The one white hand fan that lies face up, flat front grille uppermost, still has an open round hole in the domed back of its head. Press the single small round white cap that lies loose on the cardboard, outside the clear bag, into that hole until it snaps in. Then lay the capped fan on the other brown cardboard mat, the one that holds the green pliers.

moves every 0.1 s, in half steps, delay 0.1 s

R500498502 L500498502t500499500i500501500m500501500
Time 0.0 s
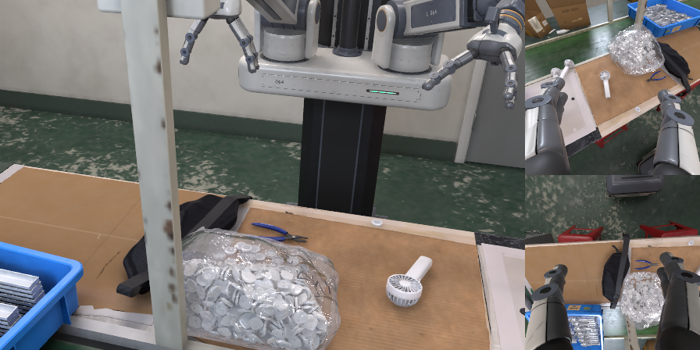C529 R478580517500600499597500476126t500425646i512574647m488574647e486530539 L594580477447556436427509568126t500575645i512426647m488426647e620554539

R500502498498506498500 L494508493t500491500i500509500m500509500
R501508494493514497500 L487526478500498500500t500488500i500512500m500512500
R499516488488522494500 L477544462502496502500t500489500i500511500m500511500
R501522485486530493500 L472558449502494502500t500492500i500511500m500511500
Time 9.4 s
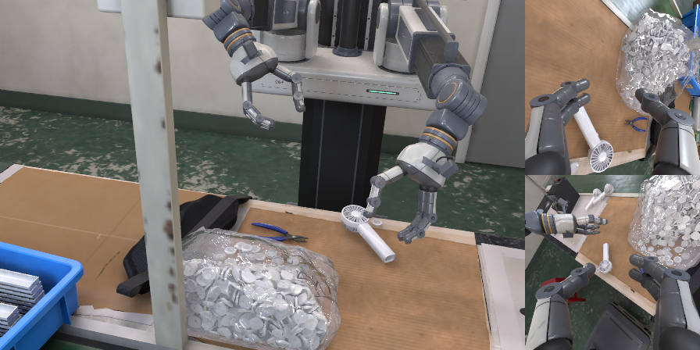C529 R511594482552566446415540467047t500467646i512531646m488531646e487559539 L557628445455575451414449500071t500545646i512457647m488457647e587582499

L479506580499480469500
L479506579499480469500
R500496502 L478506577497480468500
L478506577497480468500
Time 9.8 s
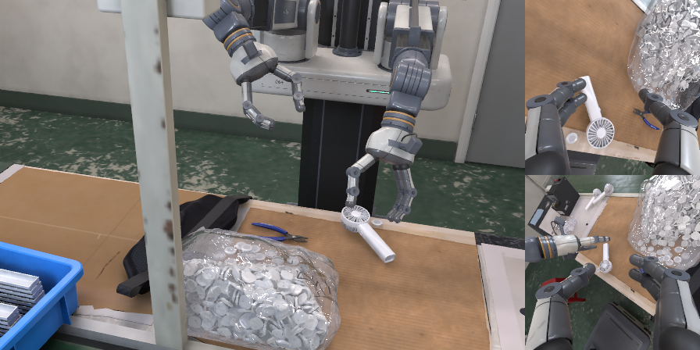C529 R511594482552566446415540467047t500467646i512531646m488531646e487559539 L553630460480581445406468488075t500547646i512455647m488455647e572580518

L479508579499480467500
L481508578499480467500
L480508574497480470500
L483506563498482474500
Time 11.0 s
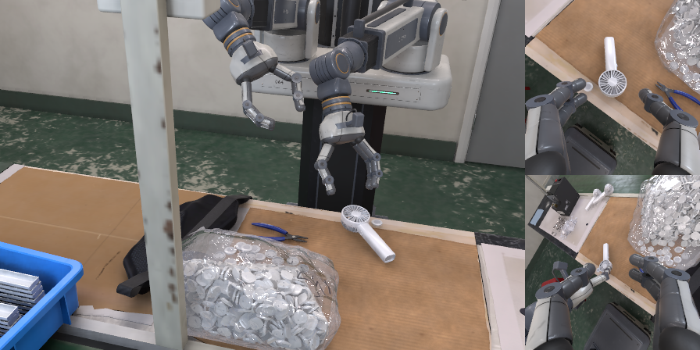C529 R511594482552566446415540467047t500467646i512531646m488531646e487559539 L548633484519580443406499467075t500547646i512455647m488455647e550583539

hold
L503512493t500499500i500501500m500501500
L505528487498500500500t500492500i500505500m500506500
L508542480t500498500i500501500m500502500
L507546478498500498500t500491499i500507499m500507499
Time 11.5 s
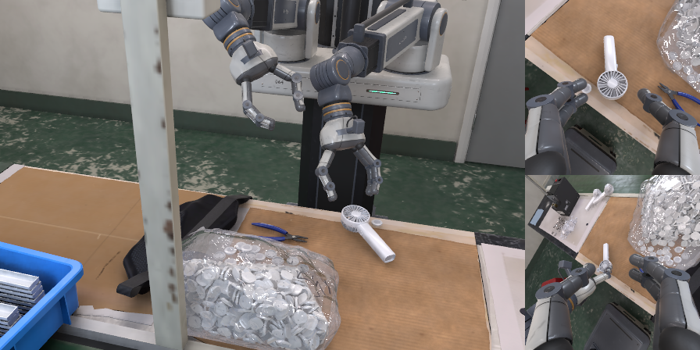C529 R511594482552566446415540467047t500467646i512531646m488531646e487559539 L548638481519580443406499467068t500542646i512458647m488458647e550587537

L506544480498500498500t500501500i500500499m500499500
L505536487i500499500m500499500
L505526493
L503516495
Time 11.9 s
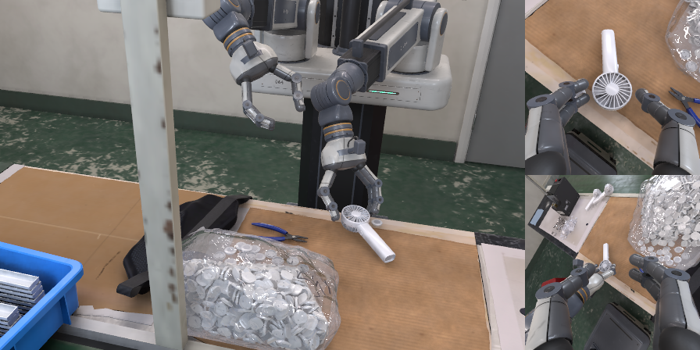C529 R511594482552566446415540467047t500467646i512531646m488531646e487559539 L549646477519579442406499467068t500543646i512458647m488458646e550594534

L502508498
hold
hold
Lt500496500i500504500m500504500
Lt500488500i500512500m500512500
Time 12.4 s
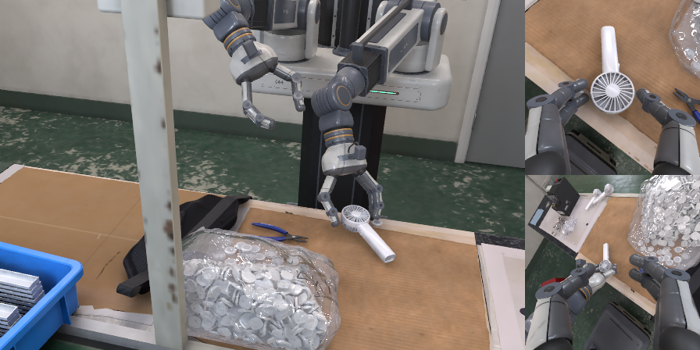C529 R511594482552566446415540467047t500467646i512531646m488531646e487559539 L549648477519579442406499467067t500543646i512458647m488459646e550595534

Lt500488500i500512500m500512500
Lt500489500i500512500m500512500
Lt500495498i500503499m500502499
Lt500486496i500509498m500508498
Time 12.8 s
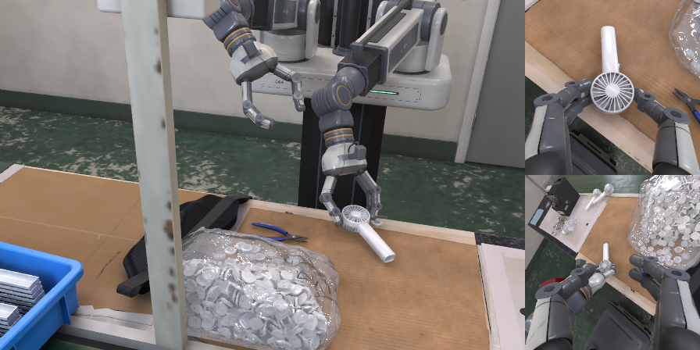C529 R511594482552566446415540467047t500467646i512531646m488531646e487559539 L549648477519579442406499467052t500536646i512466647m488467647e550595534

Lt500477492i500516495m500515496
Lt500477493i500518495m500516496
Lt500476493i500521495m500519496
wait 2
R504502501496494501500 L500476500503500505500
